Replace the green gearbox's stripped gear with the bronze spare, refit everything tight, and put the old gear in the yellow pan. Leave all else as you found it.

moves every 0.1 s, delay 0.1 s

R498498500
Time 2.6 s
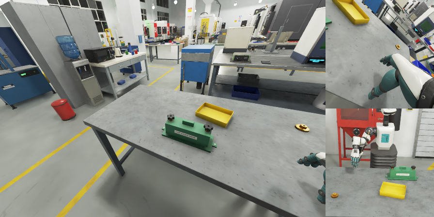C534 R612600292500600500545500589096t515488623i521606624m504606625r487607622l472604602e586617228 E526528

R498496500
R499492500e501493498
R499486500e499487497
R498480499e497481497
R498476499e496478498
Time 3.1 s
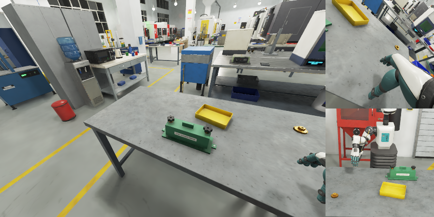C533 R613600293500600501545500589096t515488623i521606624m504606625r487607622l472604602e586617230 E526528

R498471499501500499500e497474500
R499469500e498473502
R499474500500500500500e497475500
R499476500e497475499
R498476500e496476498
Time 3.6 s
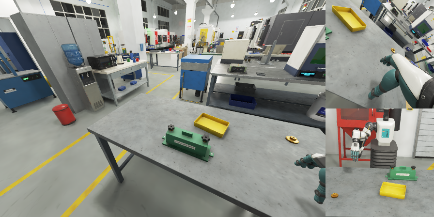C531 R615600298500600501545499589096t515488623i521606624m504606625r487607622l472604602e586617235 E526528

R498475500e497476498
R498477500e497477497
R499477500e497477497
R499478500e497477497
R498477500e498476498
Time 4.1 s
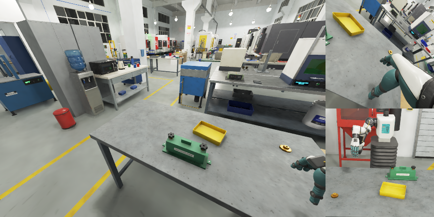C529 R617601301500600501545499589096t515488623i521606624m504606625r487607622l472604602e586617239 E526528

R498477500e498477497
R498477500e499476497
R499477500e499477497
R499477500e499477497
R498477500e500477497
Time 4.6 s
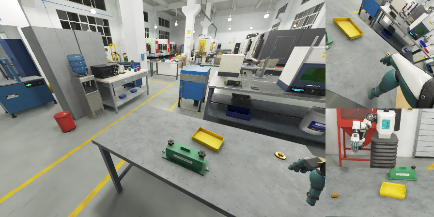C528 R618602304500600501545499589096t515488623i521606624m504606625r487607622l472604602e586618242 E526528

R498477500e500477497
R498478500e500477497
R498478500e500478497
R498478499e500478497
R499481499e500479495
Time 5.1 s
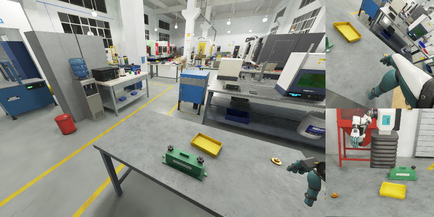C528 R619603305500600501545499589096t515488623i521606624m504606625r487607622l472604602e586618243 E526528

R499486500e500483494
R499491500500500500500e500489495
hold
hold
hold
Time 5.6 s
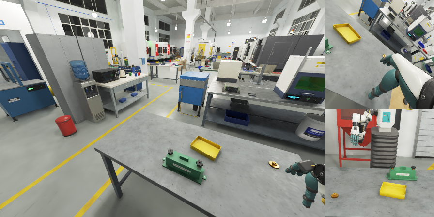C527 R619605306500600501545500589096t515488623i521606624m504606625r487607622l472604602e585619242 E526528

hold
hold
hold
B500504500
B501512500
B501520500
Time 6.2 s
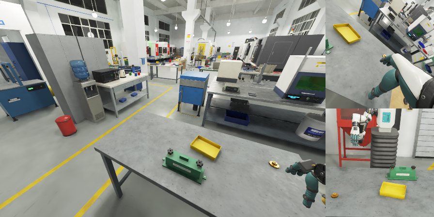C527 R619605306500600501545500589096t515488623i521606624m504606625r487607622l472604602e583619243 E526528

B502528499
B502536499
B503543499
B503549499
B503554499
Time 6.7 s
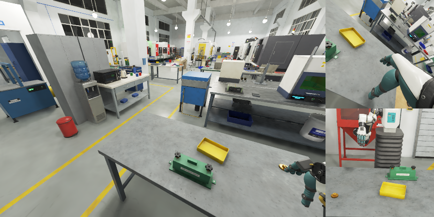C527 R618604306500600501545499589096t515488623i521606624m504606625r487607622l472604602e581619245 E526528

B504559499
B504563499
B504567499
B504569499
B504570498
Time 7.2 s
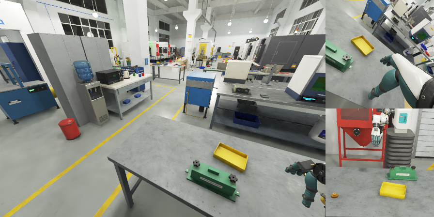C527 R619605306500600501545500589096t515488623i521606624m504606625r487607622l472604602e581619245 E526528

B504569498
B504569499
B504567499
B504563499
B504560499
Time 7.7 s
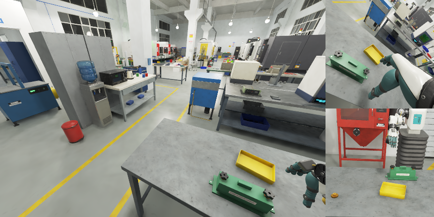C527 R619604305500600501545499589096t515488623i521606624m504606625r487607622l472604602e583619243 E526528

B504555499
B503549499
B502543499
B502536499
R499498498500500500500 B502529499
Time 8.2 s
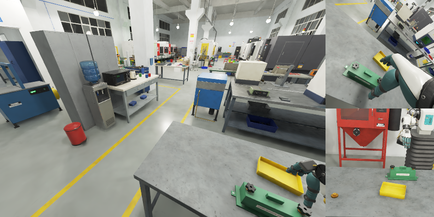C528 R620605305500600500545500589096t515488623i521606624m504606625r487607622l472604602e585619242 E526528

B501520500
B501512500
hold
hold
hold
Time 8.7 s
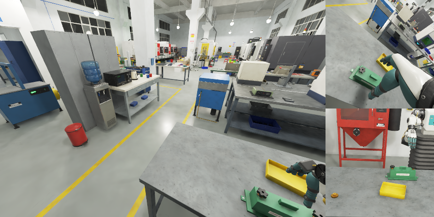C528 R620604305500600500545500589096t515488623i521606624m504606625r487607622l472604602e586619241 E526528

hold
hold
hold
hold
hold
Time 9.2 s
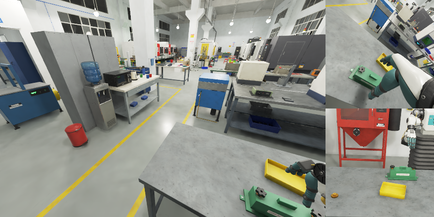C527 R619604306500600500545500589096t515488623i521606624m504606625r487607622l472604602e585619242 E526528

R500499499
hold
hold
E497501
E482506
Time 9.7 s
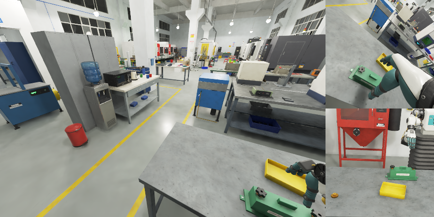C527 R619605306500600500545500589096t515488623i521606624m504606625r487607622l472604602e585619242 E526528

E454514
E420524
E389534
E367541
E358543
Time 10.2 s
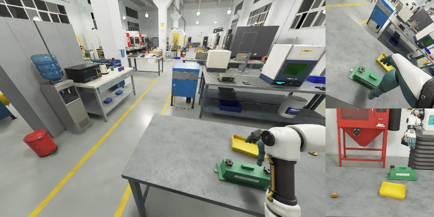C534 R584602344500600500511500599096t515488623i521606624m504606625r487607622l472604602e575617273 E506535

E362542
E380537
E408528
E443517
hold
